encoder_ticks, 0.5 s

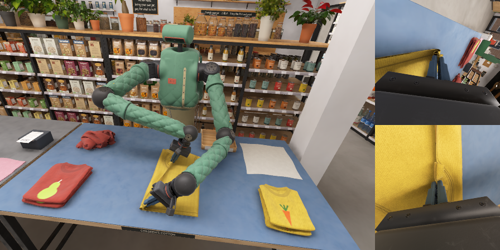R joints 86 14 -104 98 -99 100 -95, 686 51 33, 0 -41 -91, 0 -91 41, 3. L joints 55 15 -44 61 86 -75 25, 980 -12 35, 1 -76 -65, -1 -65 76, 5. Torso joints 654. Base. Camera 1469 173 711, -87 -6 -49, -9 99 5
3025,2207,861,3161,924,3182,971,3,2675,2216,1553,2740,3029,1190,2335,5,654,0,0,2048

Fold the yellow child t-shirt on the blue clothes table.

3031,2210,865,3165,929,3186,970,0,2679,2215,1548,2743,3021,1185,2345,7,650,0,0,2048
